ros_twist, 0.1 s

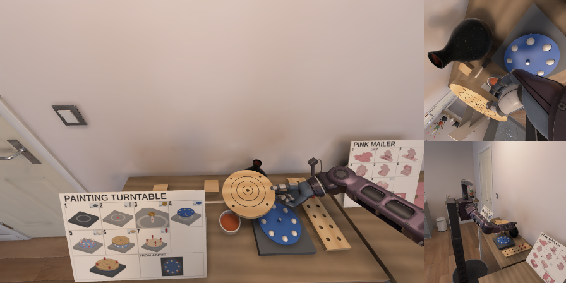R 424 -226 191, 8 100 4, 0 4 -100, 9, tips 13 27 104, 20 48 105, 5 48 104, -9 36 47, -18 35 42. Base. Camera 136 -7 643, 78 -2 -62, -3 -100 0

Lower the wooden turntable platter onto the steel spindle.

twist: {linear: {x: -0.017, y: -0.024, z: -0.005}, angular: {x: 0.00, y: 0.00, z: 0.00}}
gripper: {position: 0.000}
thumb: {thumb_x: 0.000, thumb_y: 0.000, thumb_z: 0.000}
index: {index_x: 0.000, index_y: 0.000, index_z: 0.000}
middle: {middle_x: 0.000, middle_y: 0.000, middle_z: 0.000}
ring: {ring_x: 0.000, ring_y: 0.000, ring_z: 0.000}
little: {little_x: 0.000, little_y: 0.000, little_z: 0.000}
cmd_vel: {linear: {x: 0.000, y: 0.000}, angular: {z: 0.00}}
